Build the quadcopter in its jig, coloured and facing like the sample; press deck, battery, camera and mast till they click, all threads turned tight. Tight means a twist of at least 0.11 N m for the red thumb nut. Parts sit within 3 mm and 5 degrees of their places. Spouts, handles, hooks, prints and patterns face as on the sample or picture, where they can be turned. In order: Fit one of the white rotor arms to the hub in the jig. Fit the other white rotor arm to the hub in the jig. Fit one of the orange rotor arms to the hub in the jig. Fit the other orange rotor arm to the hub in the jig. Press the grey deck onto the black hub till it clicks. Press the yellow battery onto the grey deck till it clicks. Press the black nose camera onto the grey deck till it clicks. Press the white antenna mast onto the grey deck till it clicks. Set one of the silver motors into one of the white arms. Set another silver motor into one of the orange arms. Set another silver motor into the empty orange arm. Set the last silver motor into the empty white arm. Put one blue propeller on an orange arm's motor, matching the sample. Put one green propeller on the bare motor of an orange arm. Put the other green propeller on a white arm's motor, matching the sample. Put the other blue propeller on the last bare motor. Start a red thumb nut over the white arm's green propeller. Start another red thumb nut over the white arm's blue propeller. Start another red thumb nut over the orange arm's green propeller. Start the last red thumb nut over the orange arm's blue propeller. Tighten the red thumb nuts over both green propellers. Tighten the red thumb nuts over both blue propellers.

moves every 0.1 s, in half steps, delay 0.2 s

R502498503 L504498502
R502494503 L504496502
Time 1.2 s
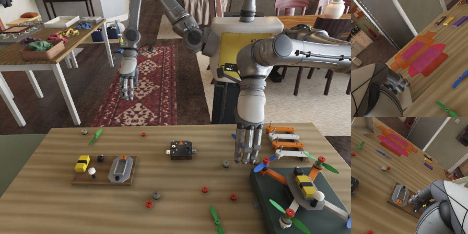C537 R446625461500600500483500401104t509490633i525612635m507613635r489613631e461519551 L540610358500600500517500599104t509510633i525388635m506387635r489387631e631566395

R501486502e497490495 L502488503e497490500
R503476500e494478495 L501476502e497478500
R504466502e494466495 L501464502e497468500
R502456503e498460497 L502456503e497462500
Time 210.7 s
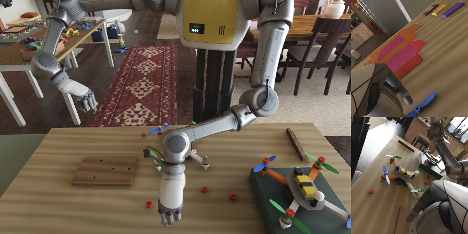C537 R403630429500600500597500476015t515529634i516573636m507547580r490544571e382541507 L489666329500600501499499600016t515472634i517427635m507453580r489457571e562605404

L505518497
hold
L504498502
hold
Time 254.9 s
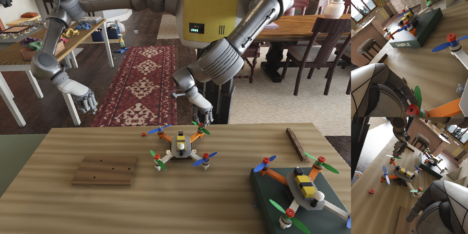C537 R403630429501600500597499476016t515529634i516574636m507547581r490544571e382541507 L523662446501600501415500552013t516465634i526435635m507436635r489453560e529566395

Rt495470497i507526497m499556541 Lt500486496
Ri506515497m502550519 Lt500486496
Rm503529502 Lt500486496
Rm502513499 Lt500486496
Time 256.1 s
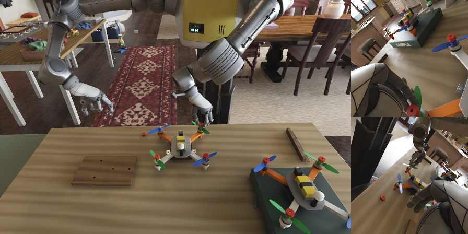C537 R416636435500600500599500513079t511504634i525600635m507598635r490544571e383547500 L523662446501600501415500552017t516467634i526434635m507435635r489453560e529566395

R601546544500420500500t502511500i500490500m500489500 Lt499507499i500492500m500488499r500502505
R599550543503422500500t502511500i500489500m500489500 L501484502r500503507
R595556541503426500500t502510500i500489500m500495500e536550411 L503458500500498500500m500496500r500503507
R580570534500438500500t501507500i500494500m500495500 L516442481500486500500t500501500r500501506
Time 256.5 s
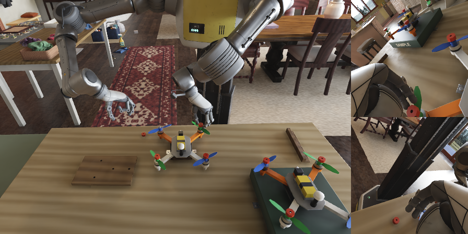C537 R437647444500600499575501566053t513516634i525587635m507584635r490544571e387556486 L523662446501600501415500552030t515472634i526427635m507426635r489455563e529565395

R556586524500456500500t500502500i500495500m500496500 L540438450500466500500e569454435
R532586514500476500500t500502500i500496500 L559446424500448500500r500500503e607446415
R515570507t500502500i500497500r500500499 L569462407500438500500i499500500e632446417
R505544504500498500500t500499500i500499500r499500500 L573472402500434500500
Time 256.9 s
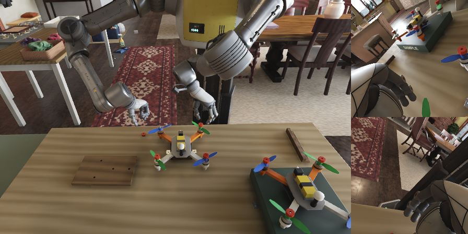C537 R451664450500600500542500591038t514524634i525578635m507577635r490544571e395569473 L528650439500600501407500537033t515474634i526425635m507424635r489456570e542555383

R502518503t499500500i500499500m500499500 L575476401499432498500
Ri500499500m500501500 L575476401499432498500
Rt500501500i501500500m500501500r501500500 L573476402499434498500
Ri500501500r501500500 L576476403499434498500
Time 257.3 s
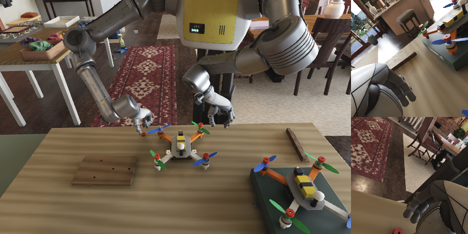C537 R452672451501600500540500591035t514524634i525576635m507576635r489544571e397573473 L544644417500600501401500488033t515474634i525425635m507425635r489457571e575543370

L575476401500434500500
L573476402498434501500
Rm500499500 L573476402499434498500
L573476402499434498500e590466524
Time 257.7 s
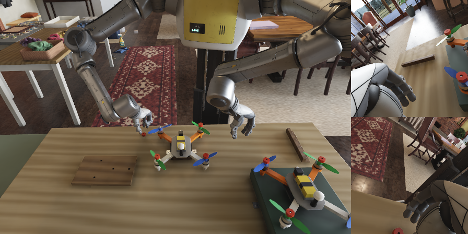C537 R452672451501600500541500591036t514525634i526576635m507577635r490544571e397573473 L559639396499600501419500441033t515474634i525425635m507425635r489457571e605533371

L571476403499434498500e573472524
L571474403499434498500e563482524
L571474406499436498500e552488522
R501500502 L562480417499444498500
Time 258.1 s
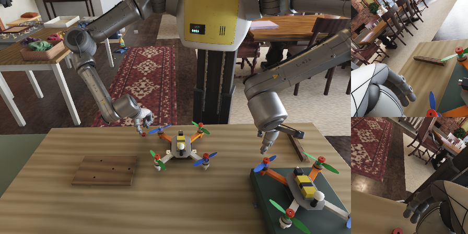C537 R453672451500600500541500591035t514525634i525576635m507576635r490544571e397573473 L575634374499600501458500409033t515474634i525425635m507425635r489457571e623527377

L547484435499456498500
L530488459499472498500
L512494486
hold
